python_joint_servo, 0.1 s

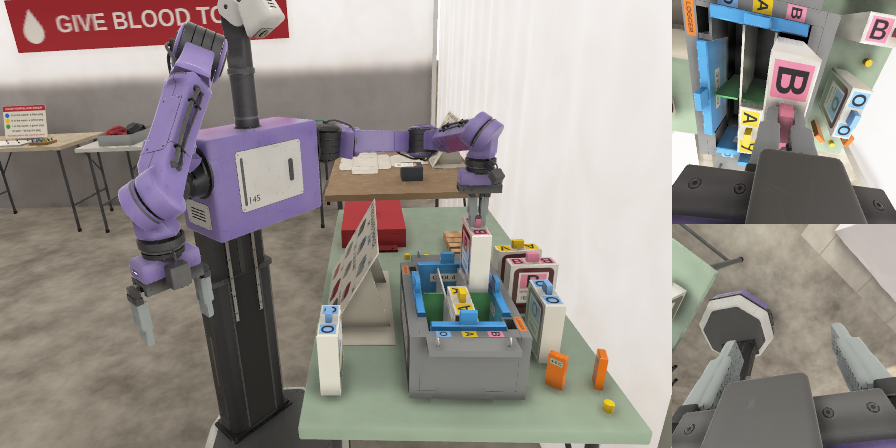R joints 157 -14 -37 124 48 -58 -39, 374 -406 323, 0 0 -100, 0 -100 0, 94. L joints 82 54 110 94 -47 -130 -145, 537 288 325, 0 0 -100, 77 64 0, 14. Torso joints 780. Base. Camera 1016 -671 724, -66 66 -36, 72 69 -5
right.servo_j([2.741, -0.241, -0.650, 2.164, 0.842, -1.012, -0.682])
right.gripper.move(0.094)
left.servo_j([1.423, 0.948, 1.922, 1.637, -0.826, -2.269, -2.539])
left.gripper.move(0.014)
torso.move(0.780)
base.move(0.000, 0.000, 0.000)

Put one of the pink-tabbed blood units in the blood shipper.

right.servo_j([2.742, -0.240, -0.651, 2.166, 0.842, -1.010, -0.685])
left.servo_j([1.330, 0.955, 1.931, 1.653, -0.939, -2.172, -2.602])
left.gripper.move(0.000)
